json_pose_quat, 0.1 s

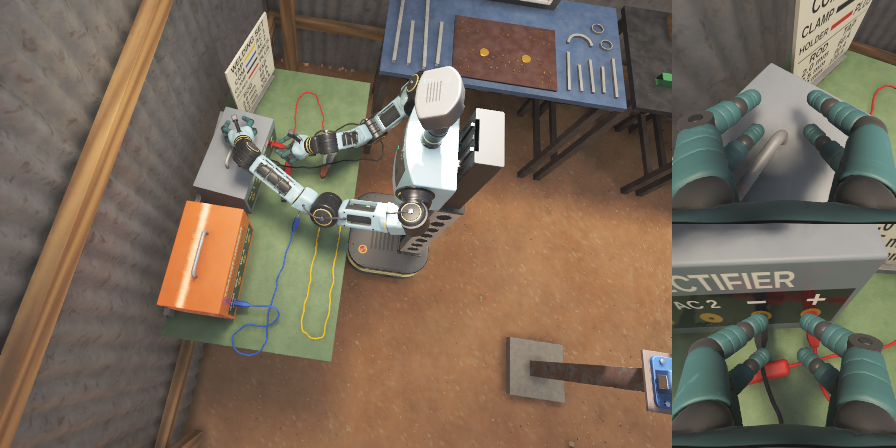R 536 -33 930, 76 -13 -64, -16 -99 1, 27, tips 19 -21 131, 19 22 131, -19 21 131, -19 -21 131. L 699 -56 1010, 40 -75 -52, -88 -47 0, 40, tips 19 28 131, 19 -28 131, -19 -28 131, -19 28 131. Base. Camera 306 642 2204, 0 -31 -95, -99 -14 5
{"right": {"position": [0.536, -0.033, 0.930], "rotation": [0.037, 0.903, -0.072, 0.423], "gripper": 0.027, "thumb": [0.019, -0.021, 0.131], "index": [0.019, 0.022, 0.131], "middle": [-0.019, 0.021, 0.131], "ring": [-0.019, -0.021, 0.131]}, "left": {"position": [0.699, -0.056, 1.010], "rotation": [0.253, 0.748, -0.450, 0.417], "gripper": 0.040, "thumb": [0.019, 0.028, 0.131], "index": [0.019, -0.028, 0.131], "middle": [-0.019, -0.028, 0.131], "ring": [-0.019, 0.028, 0.131]}, "base": [0.000, 0.000, 0.000]}

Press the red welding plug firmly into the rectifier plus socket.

{"right": {"position": [0.540, -0.046, 0.927], "rotation": [0.036, 0.898, -0.066, 0.434]}, "left": {"position": [0.699, -0.058, 1.009], "middle": [-0.019, -0.027, 0.130]}}
